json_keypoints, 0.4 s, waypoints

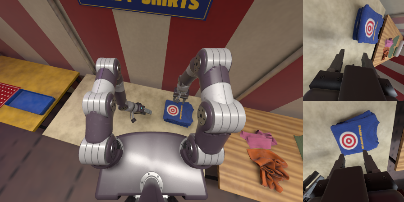R 418 -199 259, -1 -6 -100, -26 -96 6, 55. L 356 34 183, 7 -66 -75, -19 -75 64, 54. Base. Head 0 60. Camera 10 0 967, 50 0 -87, 0 -100 0
{"right": {"points": [418.9, -192.0, 378.4, 427.9, -163.1, 256.4, 408.3, -235.3, 260.8]}, "left": {"points": [346.8, 112.7, 273.4, 348.9, 6.2, 206.9, 362.5, 61.4, 159.9]}, "base": [0.0, 0.0, 0.000], "head": [0.001, 1.049]}

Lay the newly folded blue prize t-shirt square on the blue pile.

{"right": {"points": [378.9, -208.9, 394.7, 386.4, -183.7, 271.3, 366.0, -258.5, 279.4]}, "left": {"points": [339.1, 142.1, 284.2, 340.4, 32.7, 221.5, 354.4, 89.7, 170.5]}, "base": [0.0, 0.1, 0.000]}
